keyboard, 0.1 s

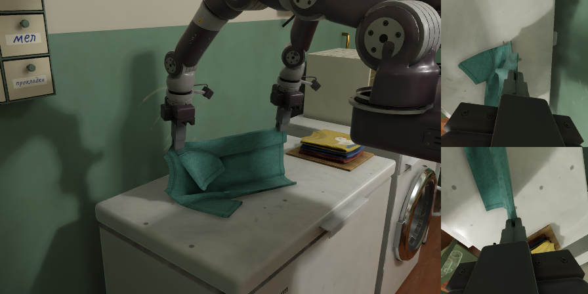R 186 367 1227, -8 98 15, -46 -17 87, 4. L -113 369 1070, -8 99 15, -45 -17 88, 4. Base. Camera 538, 0 33 94, 100 0 0

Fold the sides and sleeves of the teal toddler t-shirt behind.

R> a1 f2 w1 z2 L> a1 f3 w2 z2
